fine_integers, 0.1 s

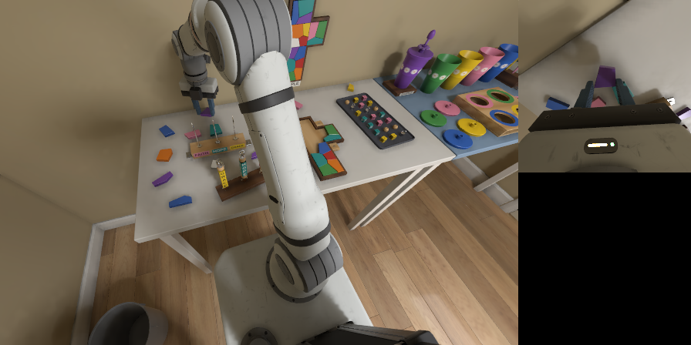R 624 128 51, 1 1 -100, -42 -91 -1, 41. Camera -8 128 527, 54 -18 -82, -31 -95 0
62419,12787,5141,-30596,6800,-63,4099

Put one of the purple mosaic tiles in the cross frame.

59988,8314,5259,-28967,12111,-11,3508
